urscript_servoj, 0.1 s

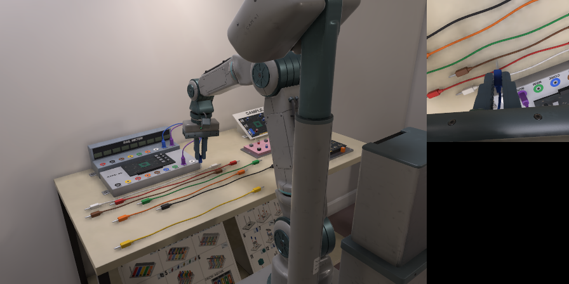R joints 7 11 7 102 3 64 15, 517 3 86, 5 6 -100, 28 96 7, 11. Torso joints 295. Base. Camera -393 517 570, 78 -49 -39, -55 -84 -5
servoj([0.1239, 0.1942, 0.1145, 1.7799, 0.0457, 1.1234, 0.2554])
rq_move(230)
set_torso([0.295])
set_base([0.000, 0.000, 0.0000])

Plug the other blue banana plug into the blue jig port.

servoj([0.0680, 0.1549, 0.1411, 1.8135, -0.0112, 0.9752, 0.2871])
rq_move(255)
set_base([0.000, 0.000, -0.0001])
